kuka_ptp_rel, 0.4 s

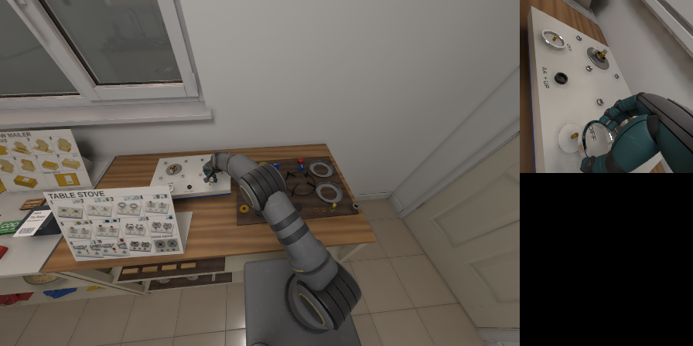R joints -33 53 -5 70 27 20 -30, 577 331 106, 1 1 -100, 77 63 2, 45, tips 12 9 104, 20 67 105, 5 67 105. Torso joints 584. Base. Head -6 49. Camera 18 152 754, 66 -7 -75, -10 -100 0

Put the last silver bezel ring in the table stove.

PTP_REL {A1 -3.47, A2 4.36, A3 -2.93, A4 -4.43, A5 -1.19, A6 2.99, A7 4.61}
GRIP(29.9)
